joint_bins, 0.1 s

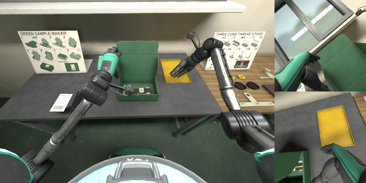R joints 43 28 -11 83 53 -100 56, 555 -218 919, -30 70 -65, 71 -30 -64, 96, tips 15 -12 123, 21 106 124, 4 106 125, -12 107 121, -28 105 102. L joints 12 28 -31 138 -24 -58 41, 495 92 1029, 74 -5 -67, -66 12 -74, 96, tips 15 12 123, 21 -105 124, 4 -106 125, -13 -107 122, -27 -101 104. Torso joints 262. Base. Head 0 47. Camera 125 0 1307, 60 0 -80, 0 -100 0

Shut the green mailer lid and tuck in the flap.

135 123 129 113 129 129 133 255 128 128 128 128 128 128 128 128 128 128 128 128 128 128 128 127 115 117 122 101 128 137 255 128 128 128 128 128 128 128 128 128 128 128 128 128 128 128 128 128 128 128 128 128
